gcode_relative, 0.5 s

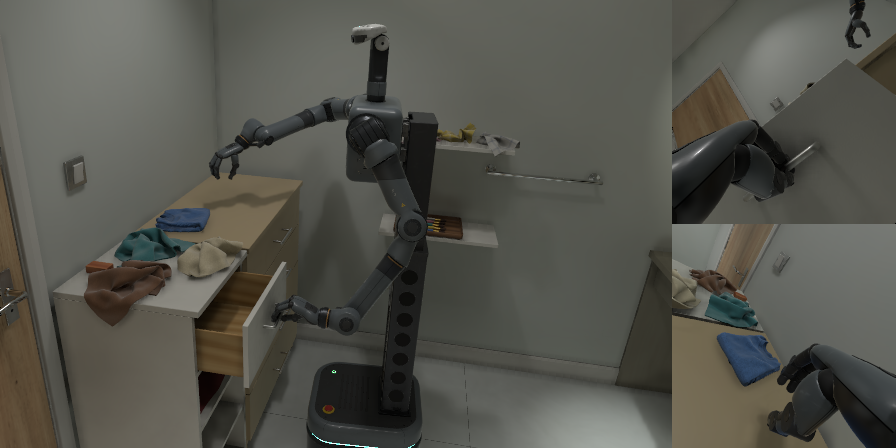R 628 -183 1094, 15 10 -98, 80 57 18, 37, tips 17 20 124, 26 73 125, 6 73 125, -15 73 121. L 299 387 836, 82 -7 -57, -57 4 -82, 0, tips 17 -41 123, 24 -51 125, 6 -48 123, -13 -54 120. Base. Camera 37 1776 1735, 7 -92 -38, -99 -9 5

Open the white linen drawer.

T1 G91 G1 X0.0 Y0.0 Z0.0 A0.0 B0.0 C0.0 S36.5
T2 G91 G1 X-52.8 Y4.5 Z-1.1 A-0.2 B-0.2 C-0.1 S0.4
